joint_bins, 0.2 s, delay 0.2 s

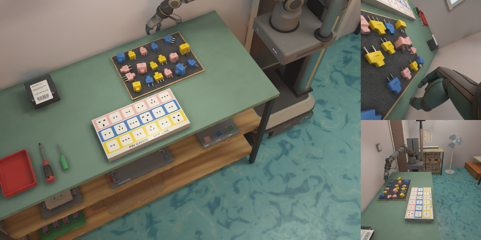R joints 14 56 -11 52 14 33 -33, 680 -209 98, 1 -28 -96, 100 4 0, 16, tips 13 19 104, 13 60 105, 5 37 62. Torso joints 484. Base. Camera 1089 1043 1415, -20 -48 -85, -90 43 -3

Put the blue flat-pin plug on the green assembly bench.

127 136 127 124 128 124 131 51 128 128 128 128 128 128 128 128 128 128 128 128 128
